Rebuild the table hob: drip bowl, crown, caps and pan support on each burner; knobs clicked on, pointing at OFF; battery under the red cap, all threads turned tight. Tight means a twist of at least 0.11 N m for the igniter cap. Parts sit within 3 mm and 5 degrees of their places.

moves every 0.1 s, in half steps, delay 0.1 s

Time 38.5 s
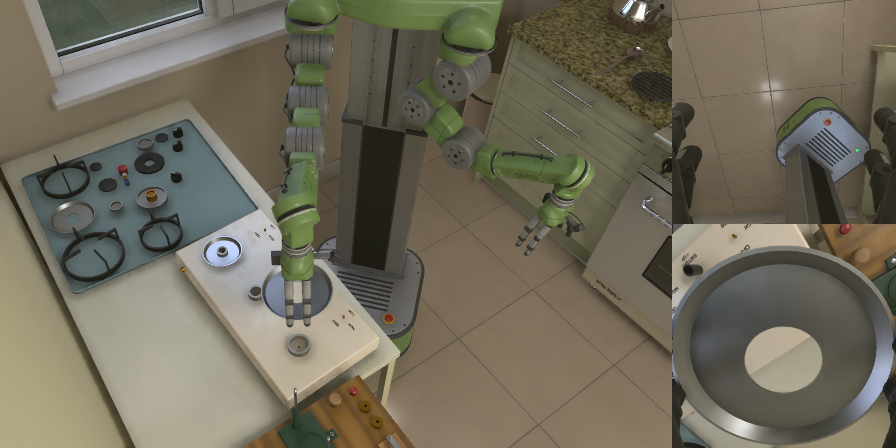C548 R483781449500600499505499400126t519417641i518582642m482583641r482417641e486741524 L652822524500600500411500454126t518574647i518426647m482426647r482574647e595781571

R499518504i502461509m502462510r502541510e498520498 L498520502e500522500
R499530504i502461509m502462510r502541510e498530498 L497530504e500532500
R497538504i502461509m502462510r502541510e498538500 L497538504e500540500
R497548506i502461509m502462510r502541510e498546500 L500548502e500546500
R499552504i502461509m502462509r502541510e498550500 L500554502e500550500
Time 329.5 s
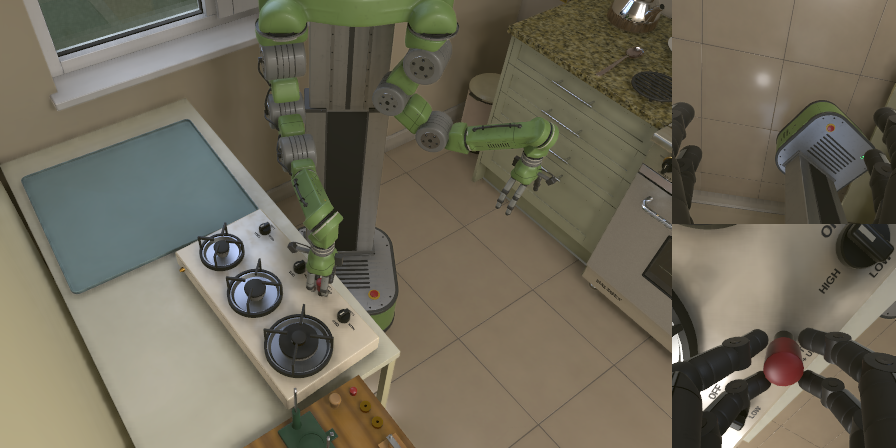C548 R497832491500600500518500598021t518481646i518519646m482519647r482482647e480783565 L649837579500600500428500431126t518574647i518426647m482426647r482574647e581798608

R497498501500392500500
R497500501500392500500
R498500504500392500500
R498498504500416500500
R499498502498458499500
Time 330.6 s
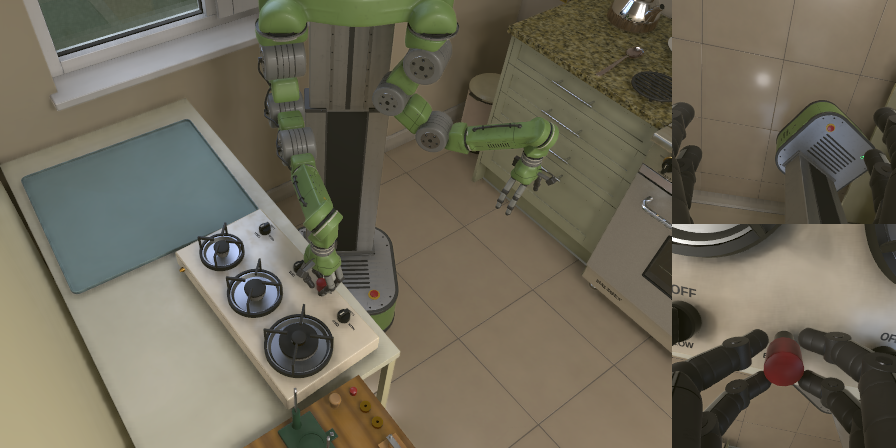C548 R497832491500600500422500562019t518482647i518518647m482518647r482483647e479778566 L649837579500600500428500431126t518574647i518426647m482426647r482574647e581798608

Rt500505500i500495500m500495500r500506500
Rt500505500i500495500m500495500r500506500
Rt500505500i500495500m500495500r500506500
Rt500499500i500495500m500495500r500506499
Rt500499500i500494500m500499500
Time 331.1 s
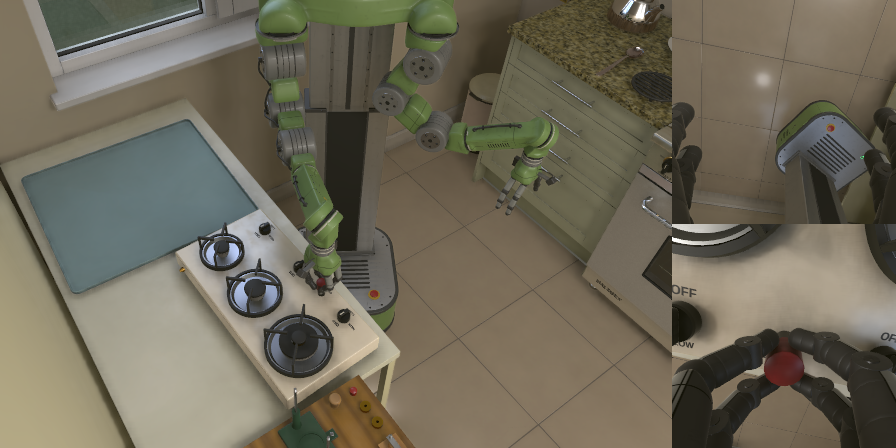C548 R497832491500600500422500562005t518490647i518511647m482511647r482490648e479778566 L649837579500600500428500431126t518574647i518426647m482426647r482574647e581798608

Ri500494500r500505499
Rt500507497i500492496m500492496r500509496
Rt500513495i500486493m500484493r500517492
Ri500487492
R497498501500520500500t500510496
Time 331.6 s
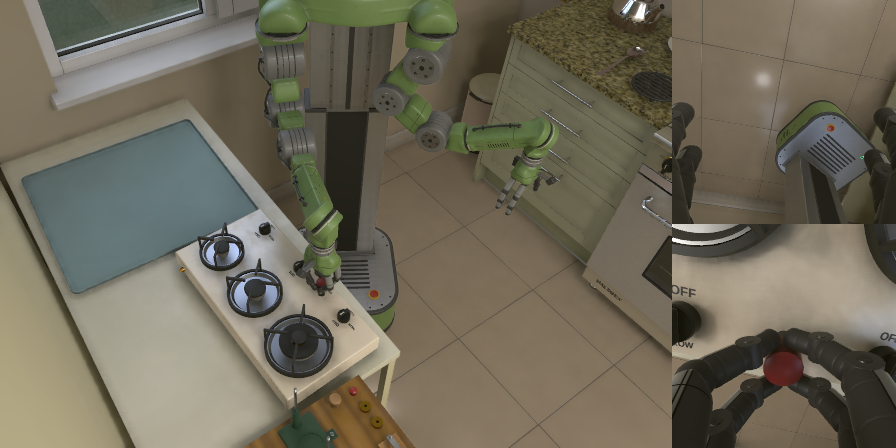C548 R497832491500600500422500562001t518491646i518508647m482508646r482493647e479778566 L649837579500600500428500431126t518574647i518426647m482426647r482574647e581798608

R497498501500554500500i500487493
R499498502500580500500i500487494
R497498501500590500500t499508496i500487494m500485493r500515492
R497498501500570500500t499510495i500485492m500484492r500517491
R497496501500536500500t499511495i500483491m500482491r500519490
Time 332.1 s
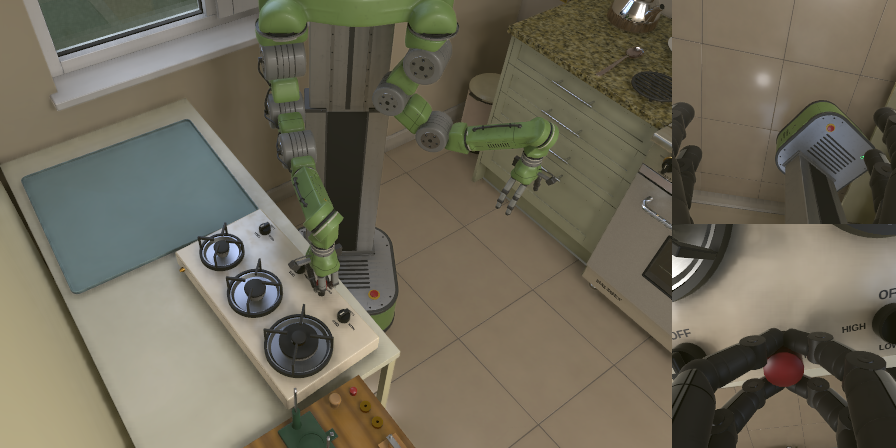C548 R497832491500600500462500592000t519493646i518507646m482507646r482494647e480780565 L649837579500600500428500431126t518574647i518426647m482426647r482574647e581798608

Rt499511494i500482490m500481490r500520489
Rt499507497i500488494m500487494r500514493
hold
R499496502500518500500
R499496502500554500500t499507497i500487494m500486494r500515493
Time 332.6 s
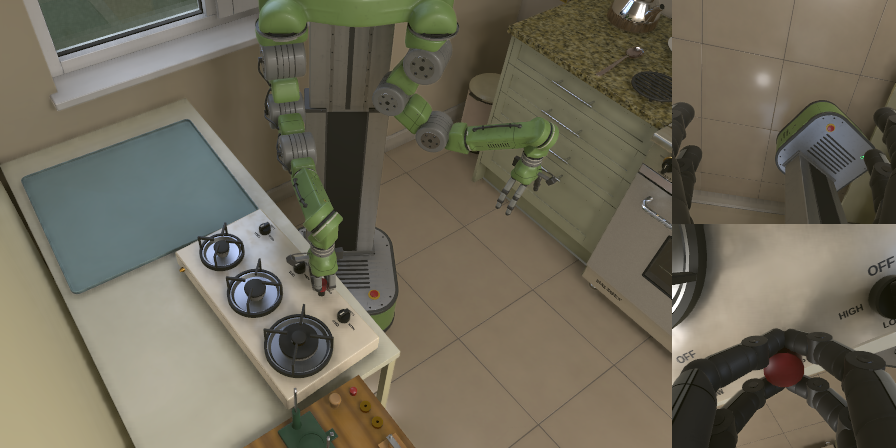C548 R497832491500600500477500597000t519495645i518506645m482507646r482495646e480781565 L649837579500600500428500431126t518574647i518426647m482426647r482574647e581798608

R499496502500580500500t499506497i500488495
R497496501500590500500t499507496i500487494m500485493
R498496504500570500500t499509496i500485493m500483492r500517491
R498496504499536502500t499507497i500488494m500486494r500514493
Rt499508496i500487493m500484492r500516491
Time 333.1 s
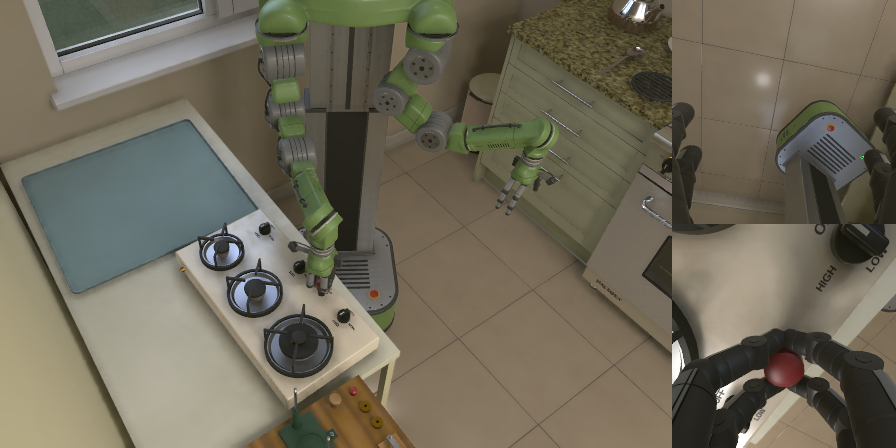C548 R497832491500600500537499593000t519495645i518505646m482507646r482495646e480784564 L649837579500600500428500431126t518574647i518426647m482426647r482574647e581798608

Rt499510495i500485492m500483492r500518491
Rt499511494i500483490m500481490r500520489
R497496501i500483491
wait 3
R496496503500524500500
R496496503500548500500
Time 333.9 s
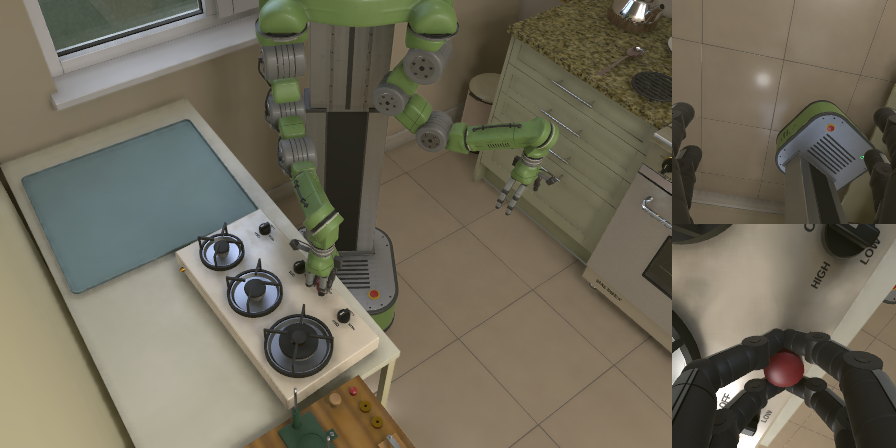C548 R497832491500600500541500591000t519495645i518505646m482505646r482496646e480785564 L649837579500600500428500431126t518574647i518426647m482426647r482574647e581798608

R497496501500558500500
R498496504500554500500
R498496504498534499500
hold
R497496501500504500500
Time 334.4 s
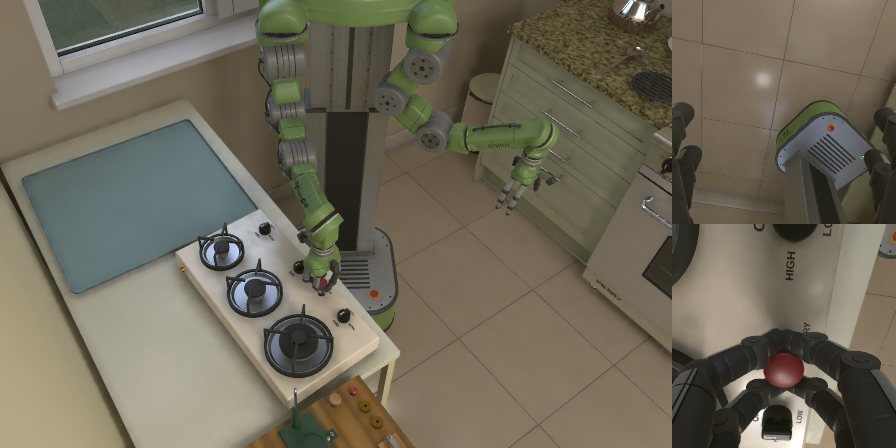C548 R497833491500600500574500567000t519495645i518503645m482506646r482498646e480787564 L649837579500600500428500431126t518574647i518426647m482426647r482574647e581798608

hold
hold
hold
hold
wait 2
Rt499509496i500488493m500484492r500514492
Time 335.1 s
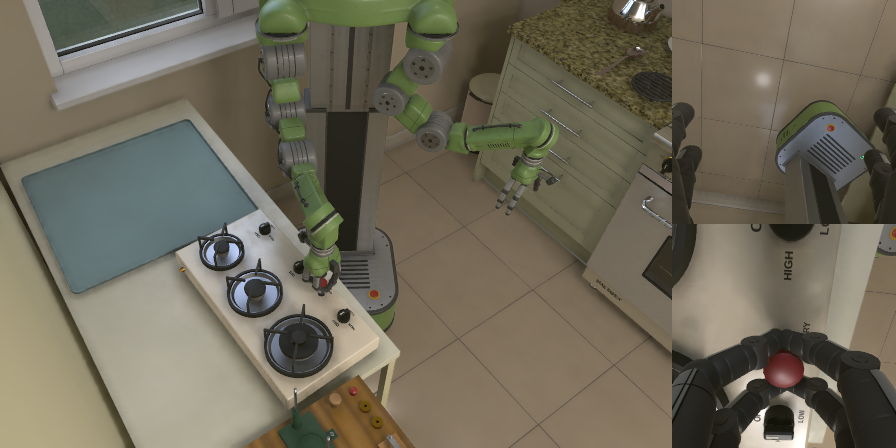C548 R497833491500600500575500567000t519495645i518503645m482506646r482498646e480787564 L649837579500600500428500431126t518574647i518426647m482426647r482574647e581798608

Rt499500499i500499498m500496497r500502497
Rt499490501i500512501m500509500r500488500
Rt499486501i500517502m500513501r500482501
Rt500486502i500520503m500514502r500480502
Rt500492501i500522504m500511501r500478503
Rt500498500i500522503m500504500r500479503
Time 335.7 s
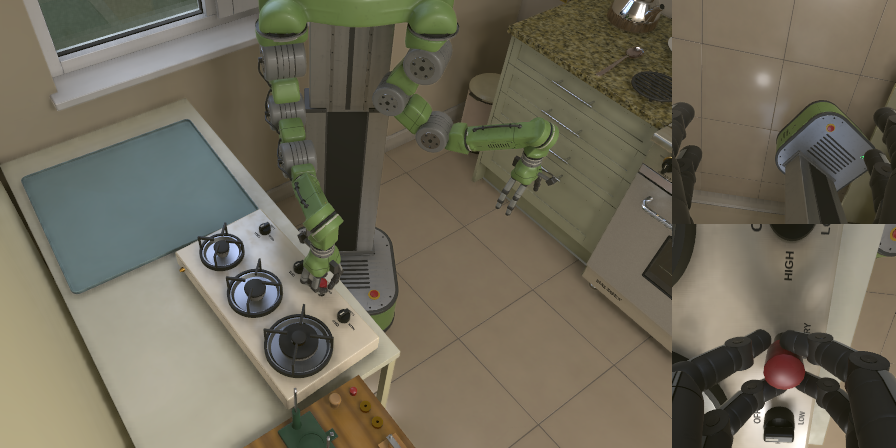C548 R497833490500600500575500567010t518481646i518507644m482517646r482492644e480787564 L649837579500600500428500431126t518574647i518426647m482426647r482574647e581798608

Rt500501500i500507501m500499500r500496501
R500488504i500497500m500498500r500503500
R500464504i500494500r500506500
R507442508
R521426517
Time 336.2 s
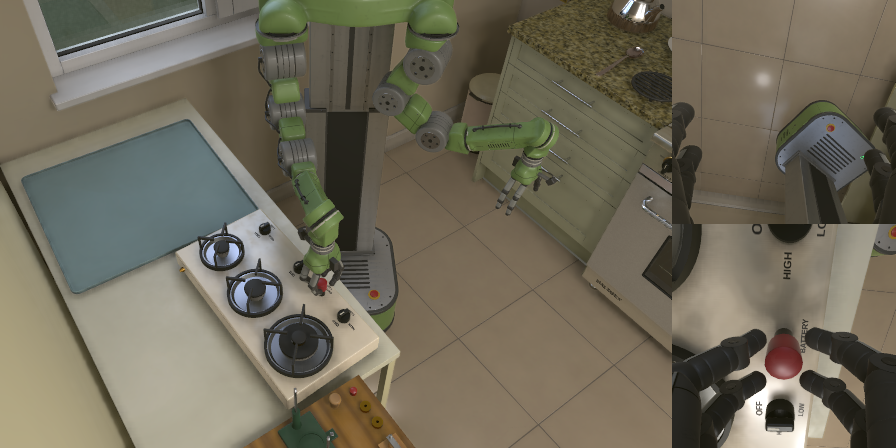C548 R497829491500600500575500566026t518480647i518522647m482520647r482478647e480785564 L649837579500600500428500431126t518574647i518426647m482426647r482574647e581798608

R532426525i500499500
R537438528
R530460524
R514482512
hold
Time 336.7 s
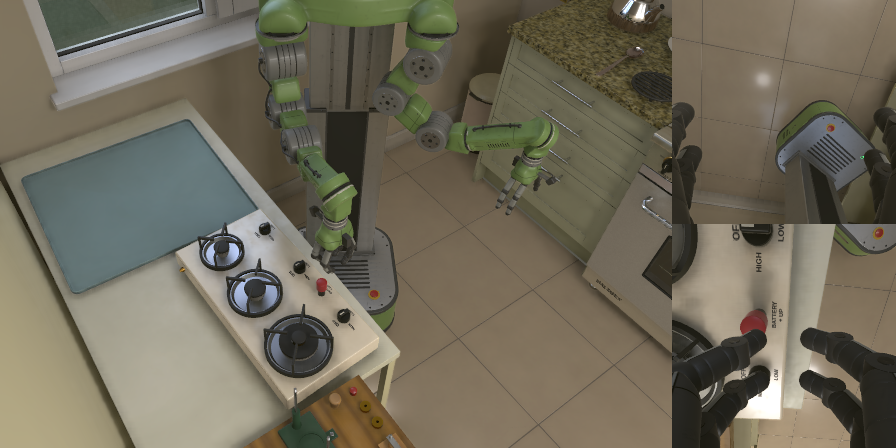C548 R505813496500600499575500566024t518480647i518520647m482520647r482480647e483775566 L649837579500600500428500431126t518574647i518426647m482426647r482574647e581798608

hold
hold
R498498504
hold
hold
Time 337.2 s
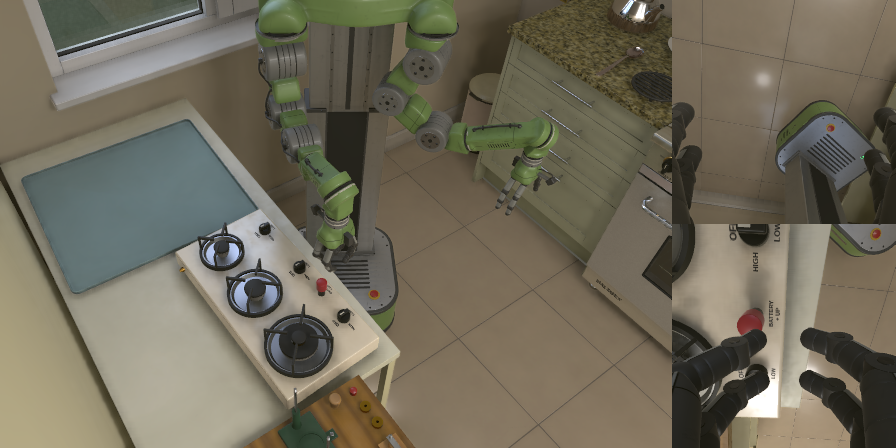C548 R505812496500600500575500566024t518480647i518520647m482520647r482480647e483775566 L649837579500600500428500431126t518574647i518426647m482426647r482574647e581798608

hold
hold
hold
hold
hold
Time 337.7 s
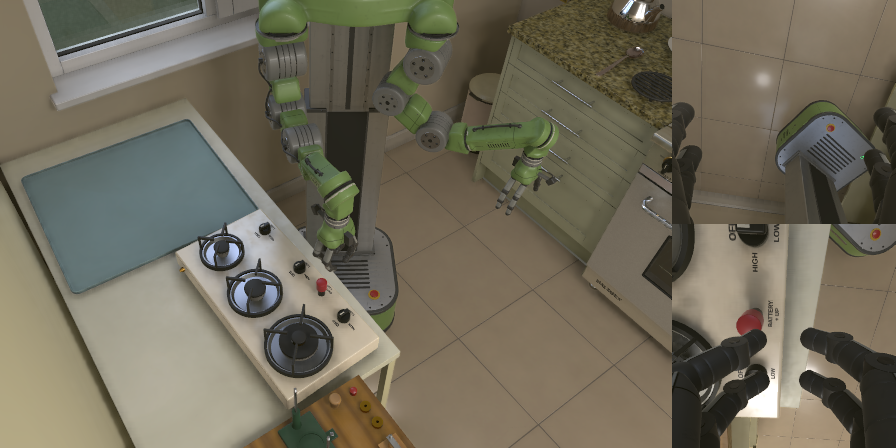C548 R506812496500600500575500566024t518480647i518520647m482520647r482480647e483775566 L649837579500600500428500431126t518574647i518426647m482426647r482574647e581798608

hold
hold
hold
hold
hold
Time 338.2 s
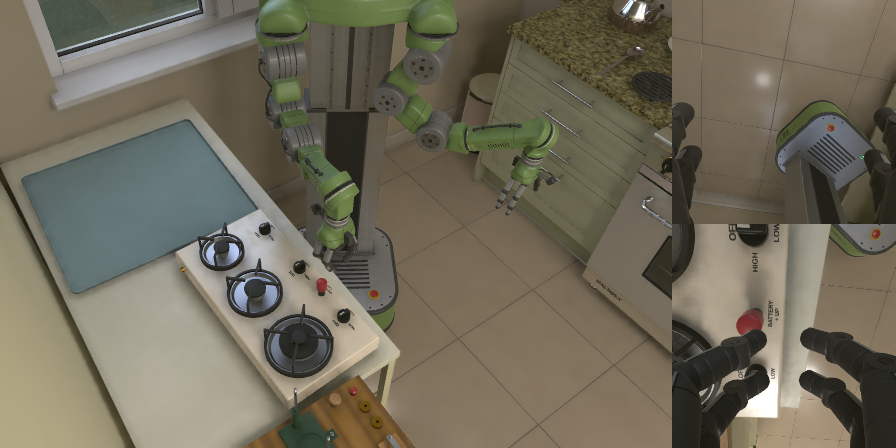C548 R506812496500600500575500566024t518480647i518520647m482520647r482480647e483775566 L649837579500600500428500431126t518574647i518426647m482426647r482574647e581798608

done
